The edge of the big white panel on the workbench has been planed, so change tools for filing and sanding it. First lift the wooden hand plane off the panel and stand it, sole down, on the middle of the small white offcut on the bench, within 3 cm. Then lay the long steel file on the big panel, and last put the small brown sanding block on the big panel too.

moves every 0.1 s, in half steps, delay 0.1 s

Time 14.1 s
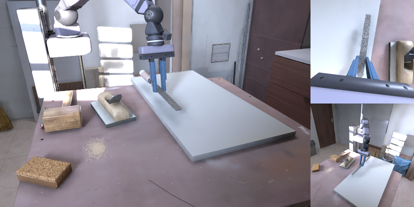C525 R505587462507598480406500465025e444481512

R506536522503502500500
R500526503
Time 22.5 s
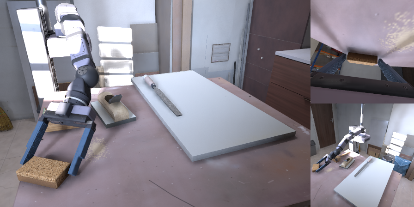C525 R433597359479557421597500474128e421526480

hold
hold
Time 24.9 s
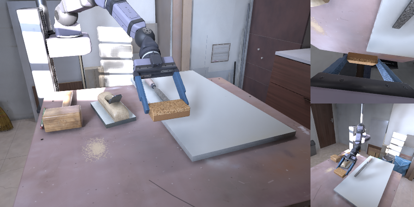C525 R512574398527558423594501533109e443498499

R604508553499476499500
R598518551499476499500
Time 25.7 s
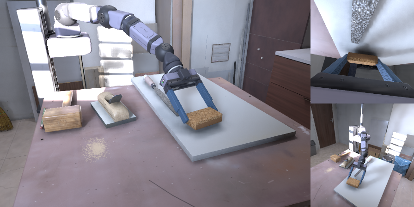C525 R537590412541558429587500550109e452520505

hold
hold
R500504500
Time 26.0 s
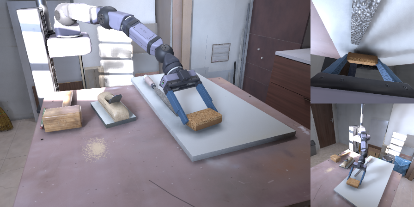C525 R537590412541557429587500550109e452521505

R500508500
R500512500
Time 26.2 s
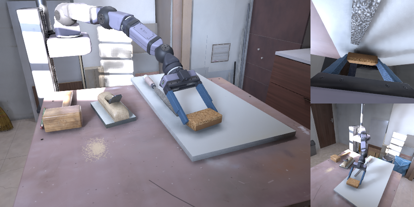C525 R537590412541558429587500550109e452521505

R501510499500500500519
hold
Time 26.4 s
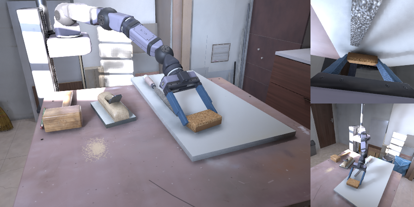C525 R537592412541558429587500550109e452523505

hold
hold
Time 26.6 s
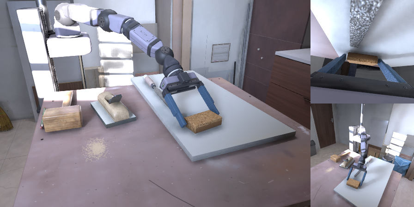C525 R537593412541558429587500550128e451524505

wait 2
R500482500
R499460501
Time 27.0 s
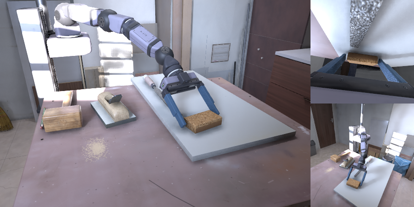C525 R537593412541558429587500550128e451524505

R497434506
R493420513
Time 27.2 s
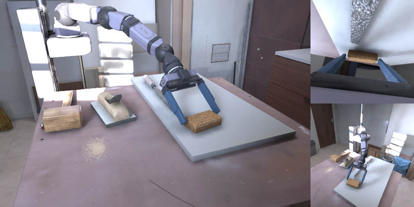C525 R538589412541557429587500550128e452520505

R488412522
R481418529
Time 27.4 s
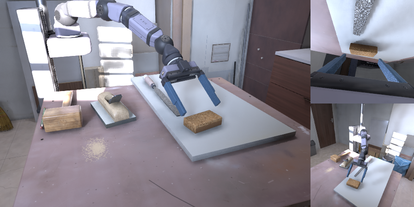C525 R537582412541557429587500550128e451510505

R481434529
R487452523
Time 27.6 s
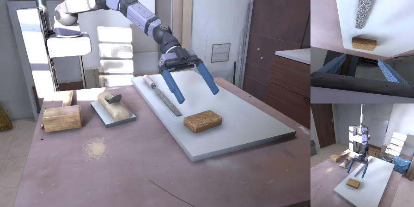C525 R535571416541557429587500550128e450499507

R492476512
hold
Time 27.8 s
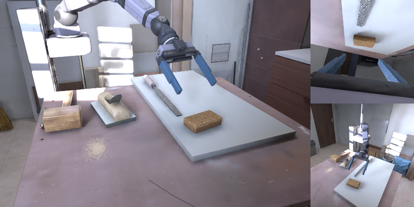C525 R534565418541557429587500550128e448493509

R499502499500500500500
R500500500
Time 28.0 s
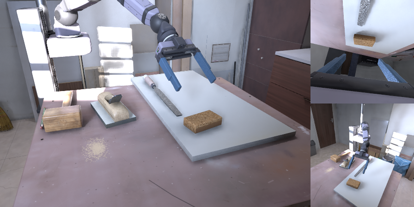C525 R533564419541558429587500550128e448492509

hold
hold
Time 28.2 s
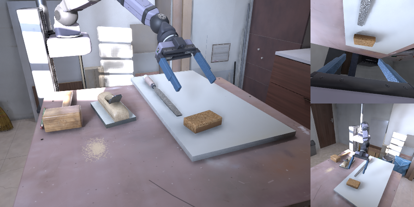C525 R533564419541557429587500550128e448491509

hold
hold
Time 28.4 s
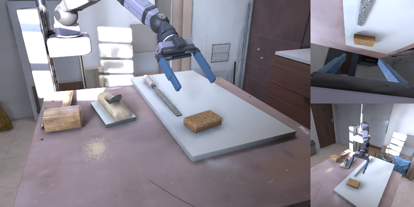C525 R533564419541557429587500550128e448491509

hold
hold
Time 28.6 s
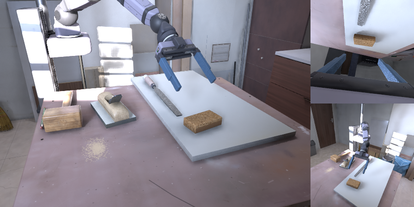C525 R533564419541557429587500550128e448491509

hold
hold
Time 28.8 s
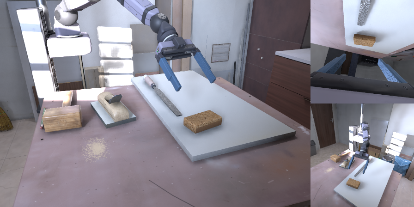C525 R533564419541557429587500550128e448491509

hold
hold
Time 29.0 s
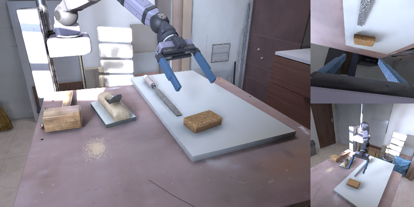C525 R533564419541557429587500550128e448491509

done
